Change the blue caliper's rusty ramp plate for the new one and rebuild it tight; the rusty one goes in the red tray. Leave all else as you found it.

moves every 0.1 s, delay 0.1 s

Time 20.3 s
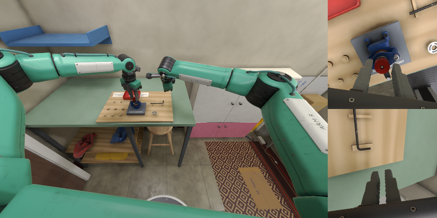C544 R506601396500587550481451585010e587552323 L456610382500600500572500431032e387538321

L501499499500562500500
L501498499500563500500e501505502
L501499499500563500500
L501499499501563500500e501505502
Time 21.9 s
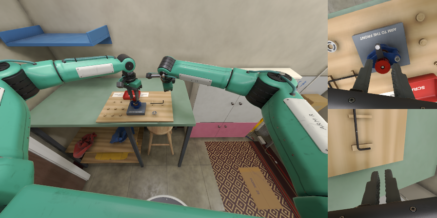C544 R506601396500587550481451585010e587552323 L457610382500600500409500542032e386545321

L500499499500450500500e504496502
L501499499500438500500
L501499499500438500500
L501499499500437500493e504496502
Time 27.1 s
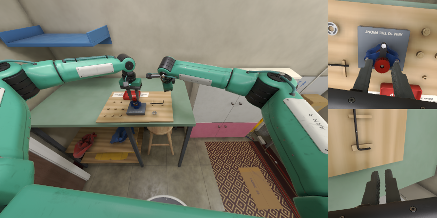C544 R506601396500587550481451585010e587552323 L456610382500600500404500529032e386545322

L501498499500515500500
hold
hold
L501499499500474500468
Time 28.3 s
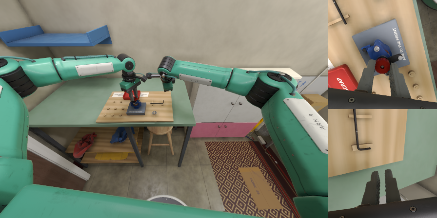C544 R506601396500587550481451585010e587552323 L456610382500600500469500405024e387541321

L501499499500437500500e504493501
L501499499500437500500
L501499499500438500500e506493502
L501499499500438500500
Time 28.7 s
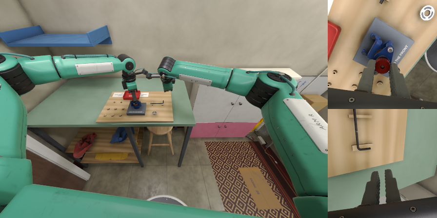C544 R506601396500587550481451585010e587553323 L456610382500600500555500417024e387538321

L501499499500438500500
L501499499500437500500e504495501
L501499499500437500500
L501499499500437500500e505493501
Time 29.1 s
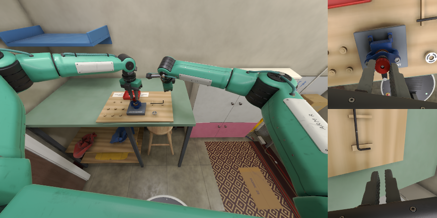C544 R506601396500587550481451585010e587552323 L456610382500600500600500491024e388536321

L501499499500438500500e505491500
L501499499500438500500
L501499499500437500500e505494501
L501498499500437500500e506492501
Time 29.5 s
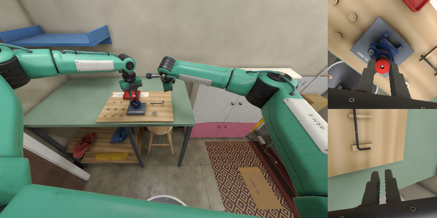C544 R506601396500587550481451585010e587552323 L457610382500600500569500572024e390532321

L500498499500438500500
L500498498500438500500e506490500
L500498498501442500500
L501497499501462500500
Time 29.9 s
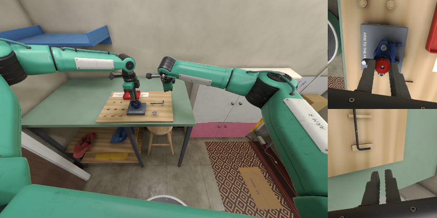C544 R506601396500587550481451585010e587552323 L456610382500600500489500599024e391528320

L501498499500485500500
hold
hold
L501493498
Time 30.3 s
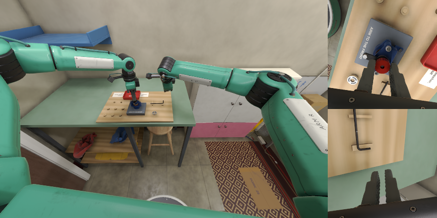C544 R506601396500587550481451585010e587553323 L456610382500600500476500597024e391527320

L498488498500503500500
L486486496500516500500
L470489494500532500500e479503487
L455493492500544500500e469508481
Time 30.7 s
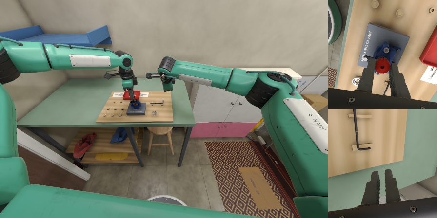C544 R505601396500587550481451585010e587552323 L450605381500600500499500600024e386527316

L447497491500550500500e464513477
L444501491500552500500e464516475
L446505491500553501500e468518476
L457518492500552501500e476521483
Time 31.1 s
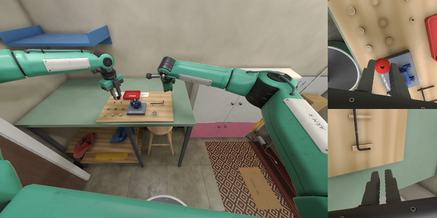C544 R506601396500587550481451585010e587552323 L428606378501600500566500575024e371533305

L470533494500550501500e485522492
L485544497500548500500e494521501
L495545499500543500500e500518506
L500539499501531500500
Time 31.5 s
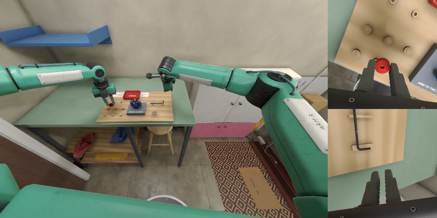C544 R506601396500587550481451585010e587553323 L419622376500600499599500517024e366541303

L501530499501517500500
L501520499501507500500
L501513499
L502506499
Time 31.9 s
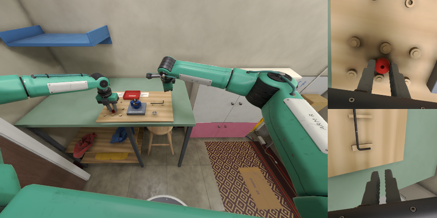C544 R506601396500587550481451585010e587552323 L419632376500600500600500501024e367546305

hold
hold
hold
L501499499
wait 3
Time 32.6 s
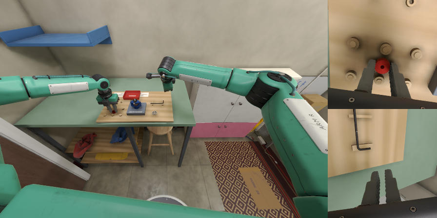C544 R506601396500587550481451585010e587553323 L419633376500600500600500501024e367546305

hold
L501499499
hold
hold
L501499499500500500511
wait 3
L501496499
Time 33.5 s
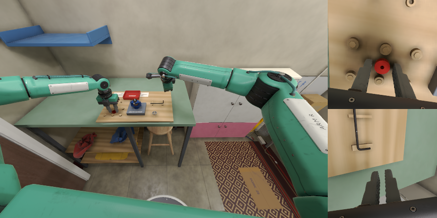C544 R506601396500587550481451585010e587552323 L419633376500600500600500501035e367546305

L501490499
L501481499
L501468499
L503458499
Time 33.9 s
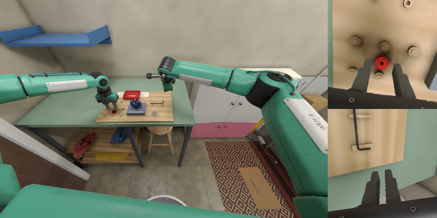C544 R506601396500587550481451585010e587552323 L419626376500600500600500501035e366544304

L511452500e506483502
L522456501e513479508
L537469504
L547484506
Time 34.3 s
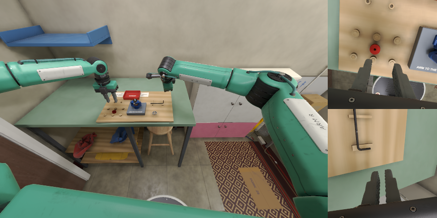C544 R506601396500586550481451585010e587553323 L428609378501600500600499501035e370536306

L552494507
L552498506e536493529
L546499505500500500500
L538498504
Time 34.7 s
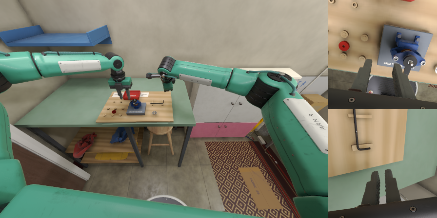C544 R506601396500587550481451585010e587552323 L448607381500600500600500501035e383533316

L527499502
L518499501
L509499500
hold
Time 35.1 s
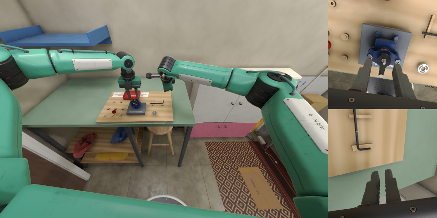C544 R505601396500587550481451585010e587552323 L456607382500600500600500501035e388533320

L501499499
hold
L501500499
L501506499
L501511499
L501513499
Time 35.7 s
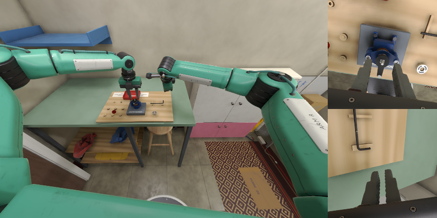C544 R506601396500587550481451585010e587552323 L456609382500600500600500501035e388534321

L501510499
hold
hold
L500499499500499500500
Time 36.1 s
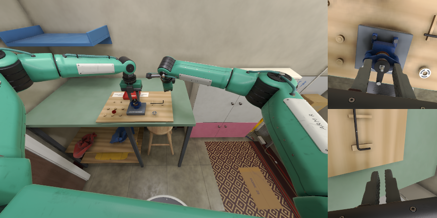C544 R506601396500587550481451585010e587552323 L457613382500600500600500501035e389536321

hold
L501499499
L501498499500500501481e504498502
Le504498502
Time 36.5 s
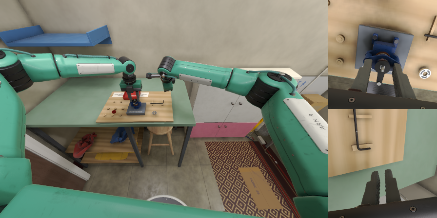C544 R506601396500587550481451585010e587552323 L456613382500600500600500502035e389536321

hold
hold
R500500498 L501497499
R495504495500501501500 L501488499
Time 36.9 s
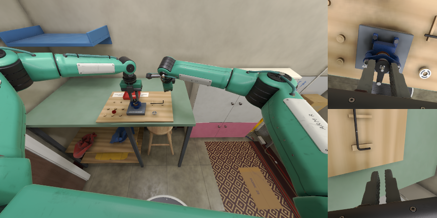C544 R505601396500587550481451585010e587553323 L456613382500600500600500502024e389535321

R489510491500502502500 L498479499
R481517486500504503500 L485480503
R476523483500506503500 L470486509e488498491
R474528484500506503500 L458493514500500499500e485502490
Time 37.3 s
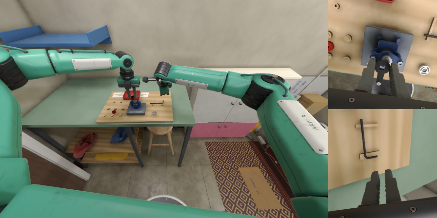C544 R498608392500587550487450586010e582556324 L450606384500600500600500502024e386533319

R477530488500506504500 L452498516e484505490
R485531497500505503500 L450503516
R493527505500504503500 L455510515
R498521508500503502500 L467524511
